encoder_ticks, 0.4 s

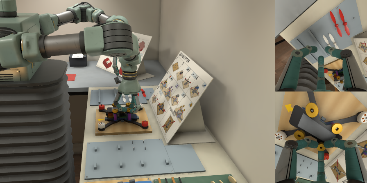R joints 100 13 -117 99 -105 76 -121, 468 -27 56, 0 0 -100, 100 4 0, 18, tips 0 -17 131, 15 8 131, -15 9 131. L joints 104 57 -108 113 -115 97 22, 448 304 130, 0 0 -100, 100 -5 0, 25, tips 0 21 147, 18 -10 147, -18 -10 146. Torso joints 365. Base. Camera 364 -1097 572, 12 92 -37, 99 -12 2
3184,2198,719,3174,851,2914,668,18,0,-17,131,15,8,131,-15,9,131,3236,2699,815,3336,735,3156,2299,25,0,21,147,18,-10,147,-18,-10,146,365,0,0,2048

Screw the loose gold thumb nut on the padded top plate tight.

3144,2215,776,3176,790,2979,1373,3,0,-9,126,3,2,123,-3,1,122,3236,2700,815,3337,734,3156,2299,26,0,21,147,18,-10,146,-18,-10,146,365,0,0,2048
